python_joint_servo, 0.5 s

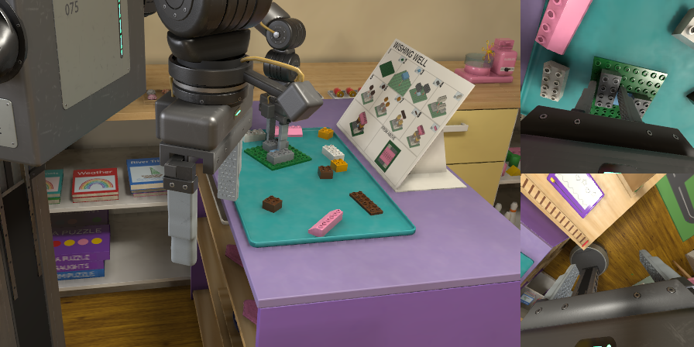R joints 145 45 -133 114 -76 33 150, 451 -367 1150, 0 0 -100, 0 -100 0, 110. L joints 88 88 -120 105 -59 -8 -26, 301 594 811, 0 0 -100, 77 -64 0, 40. Torso joints 751. Base. Camera 610 -820 1437, -21 87 -45, 96 26 5
right.servo_j([2.525, 0.784, -2.316, 1.998, -1.319, 0.570, 2.610])
right.gripper.move(0.110)
left.servo_j([1.537, 1.541, -2.094, 1.827, -1.032, -0.137, -0.446])
left.gripper.move(0.040)
torso.move(0.751)
base.move(0.000, 0.000, 0.000)

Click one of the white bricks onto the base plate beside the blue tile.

right.servo_j([2.527, 0.787, -2.316, 2.002, -1.319, 0.568, 2.611])
left.servo_j([1.598, 1.620, -2.008, 1.886, -1.179, -0.126, -0.488])
